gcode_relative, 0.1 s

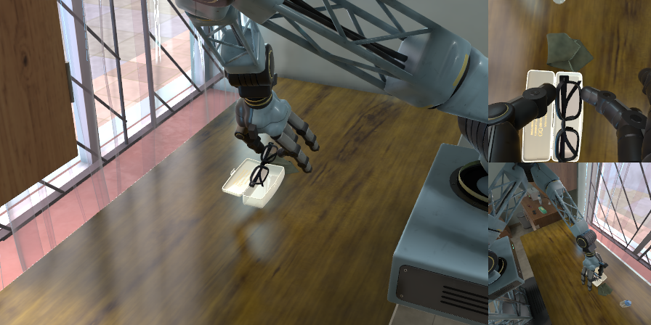R 560 -289 93, 3 -47 -88, -100 -6 0, 29, tips 0 -29 176, 30 94 176, 0 24 178, -30 94 176. Camera 71 902 752, 37 -80 -48, -91 -42 0

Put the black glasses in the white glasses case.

G91 G1 X-0.3 Y-0.2 Z-7.3 A0.0 B0.1 C-0.3 S13.9
